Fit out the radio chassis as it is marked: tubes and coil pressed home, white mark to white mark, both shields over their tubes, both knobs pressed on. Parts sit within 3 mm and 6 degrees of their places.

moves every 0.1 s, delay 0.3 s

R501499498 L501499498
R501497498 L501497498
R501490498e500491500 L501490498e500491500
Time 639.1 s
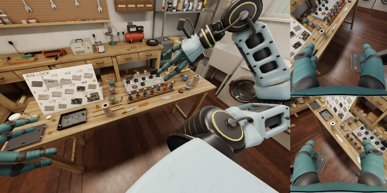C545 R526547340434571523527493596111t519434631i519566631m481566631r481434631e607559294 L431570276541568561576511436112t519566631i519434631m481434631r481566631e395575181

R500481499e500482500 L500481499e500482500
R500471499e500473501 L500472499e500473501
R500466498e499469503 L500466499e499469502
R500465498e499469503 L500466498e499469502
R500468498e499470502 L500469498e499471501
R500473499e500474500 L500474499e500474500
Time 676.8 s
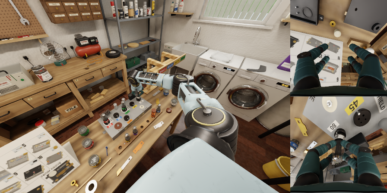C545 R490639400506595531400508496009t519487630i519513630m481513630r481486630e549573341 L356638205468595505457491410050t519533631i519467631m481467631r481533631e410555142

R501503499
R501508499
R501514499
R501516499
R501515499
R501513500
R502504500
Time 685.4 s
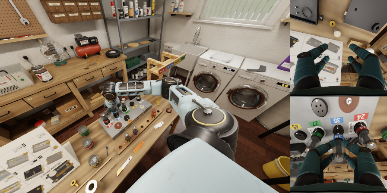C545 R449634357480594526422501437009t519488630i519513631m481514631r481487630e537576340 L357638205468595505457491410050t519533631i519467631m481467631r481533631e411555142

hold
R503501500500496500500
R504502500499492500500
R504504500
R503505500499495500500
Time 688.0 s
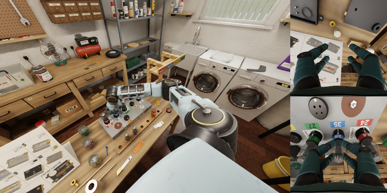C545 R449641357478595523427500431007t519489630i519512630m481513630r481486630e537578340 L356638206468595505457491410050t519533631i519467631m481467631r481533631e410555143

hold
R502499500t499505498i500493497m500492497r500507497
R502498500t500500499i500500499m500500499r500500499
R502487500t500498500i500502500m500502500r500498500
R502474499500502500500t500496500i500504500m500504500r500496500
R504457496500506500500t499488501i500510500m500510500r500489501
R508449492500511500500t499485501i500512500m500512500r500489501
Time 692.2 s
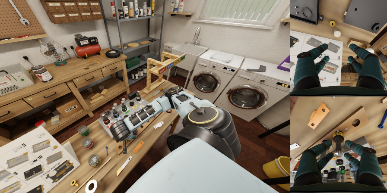C545 R477649313496594533401501485028t519477631i519522631m481522631r481478631e543587335 L356638206468595505457491410050t519533631i519467631m481467631r481533631e410555143

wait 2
R501500500t500506500i500495500m500495500r500506500
hold
R501501500t500506500i500495500m500495500r500506500
Rt500506500i500495500m500495500r500506500
Rt500506500i500495500m500495500r500506500
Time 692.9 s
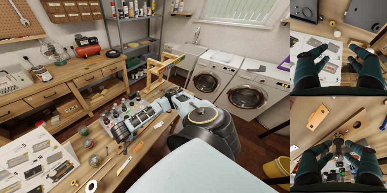C545 R477651313495594533401500484028t519477631i519522631m481523631r481477631e544588335 L356638206468595505457491410050t519533631i519467631m481467631r481533631e410555143

Rt500506500i500495500m500495500r500506500
Rt500502499i500498499m500498499r500503499
R501497500t500505498i500492497m500492497r500508497
R501487501t500508496i500486494m500485494r500514494
R501473502500499500500t500510495i500483493m500483493r500517492
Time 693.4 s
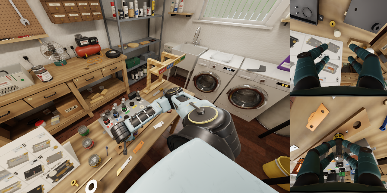C545 R477651313495594533401500484013t519486632i519516631m481517632r481485632e544588335 L356638206468595505457491410050t519533631i519467631m481467631r481533631e410555143

R502458507500496500500i500485494
R502447515500493500500
R502447528500490500500t499508497r500515493
R502452542500488500500
R502464554500487500500
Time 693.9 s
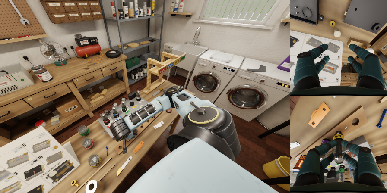C545 R477645314495594532401500483008t519489630i519514630m481515631r481487631e544585336 L356638206468595505457491410050t519533631i519467631m481467631r481533631e410555143

R502475562500487500500
R502486567500487500500
R502494569501487500500
R502500570501486500500
R502504570501486500500
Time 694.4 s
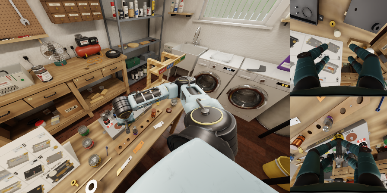C545 R476627330490595531405500468008t519489630i519514630m481515631r481487631e554574340 L356638206468595505457491410050t519533631i519467631m481467631r481533631e410555143

R502508569501486501500
R502511569501486501500
R502513567501487501500
R502514565501488500500
R502513555501491500500
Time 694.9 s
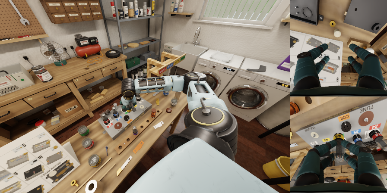C545 R476627358485595528413501450008t519489630i519514630m481515631r481487631e561569339 L356638206468595505457491410050t519533631i519467631m481467631r481533631e410555142

R502510543501494500500
R501509526
R501508513e493500502
R501507503
R501505500
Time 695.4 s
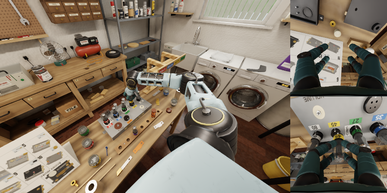C545 R477632382480595525422500438008t519489630i519514630m481515631r481487631e558570340 L356638205468595505457491410050t519533631i519467631m481467631r481533631e410555142

hold
hold
hold
Rt499507498m500484493
hold
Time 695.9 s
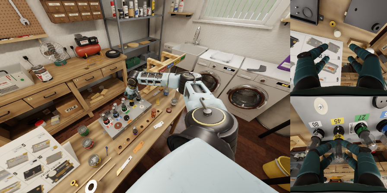C545 R477634386480595525422500437008t519489630i519514630m481515631r481487631e557570340 L356638205468595505457491410050t519533631i519467631m481467631r481533631e410555142

hold
hold
hold
R500499499
hold
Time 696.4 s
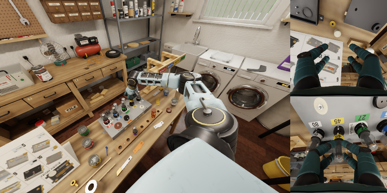C545 R477634386480595526422501437009t519488631i519513630m481514630r481487631e557570340 L356638205468595505457491410050t519533631i519467631m481467631r481533631e410555142

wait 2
R501501499
R502502499499501500500
R502504499
R502505499
R501506499
R501507499
